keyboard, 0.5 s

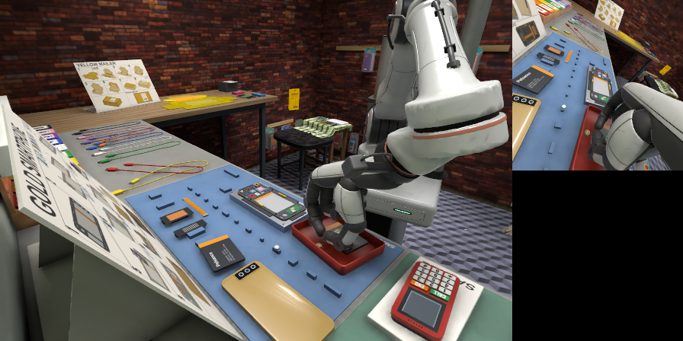R 123 329 421, -10 99 -1, -38 -3 93, 0, tips 24 53 155, 26 78 157, 9 64 89, -14 61 80, -31 59 72. Base. Camera 344, 0 41 91, 100 1 0

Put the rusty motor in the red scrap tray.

> f10 s1 middle 0 0 1 ring 0 0 1
